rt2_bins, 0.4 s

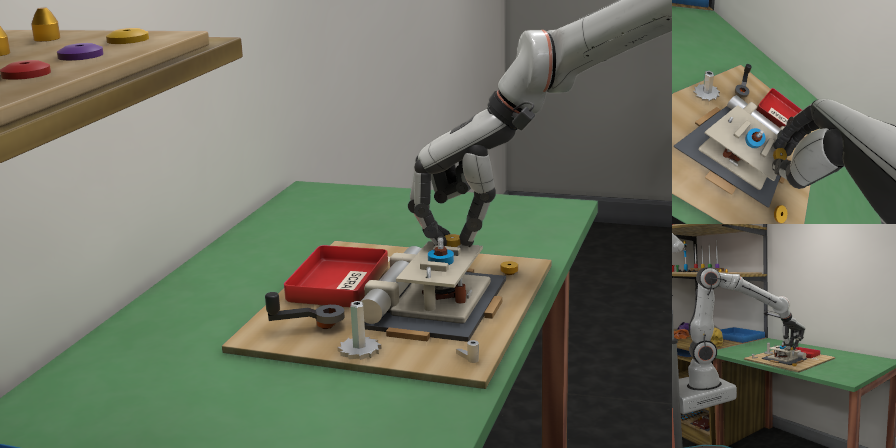R 594 -60 101, -1 1 -100, 97 25 0, 15, tips 21 48 176, 34 85 177, 9 85 177, -14 60 80, -31 59 72. Base. Camera -66 1254 659, 52 -78 -34, -84 -53 -6

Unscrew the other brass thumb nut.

0 128 128 128 128 128 128 218 124 100 138 131 142 132 129 143 134 129 127 129 128 128 128 128 128 128
